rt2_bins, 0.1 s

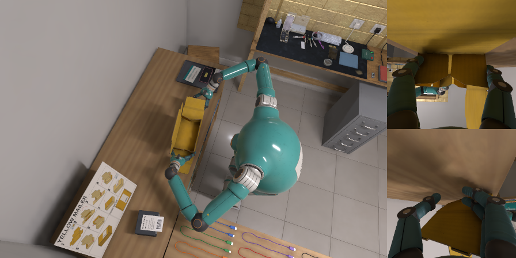R 473 -225 70, 35 65 -68, -89 46 -1, 40, tips 0 -29 145, 12 28 147, -12 28 147. L 458 100 37, 1 -85 -52, 100 1 1, 126, tips 0 73 146, 12 -62 151, -12 -78 144. Base. Camera 244 689 1510, 12 -45 -88, -94 -33 4

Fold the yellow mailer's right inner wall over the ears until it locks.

0 128 128 128 128 128 128 173 128 128 128 128 128 128 128 128 128 128 128 129 128 127 129 31 128 128 128 128 128 128 128 128 128 128 128 128
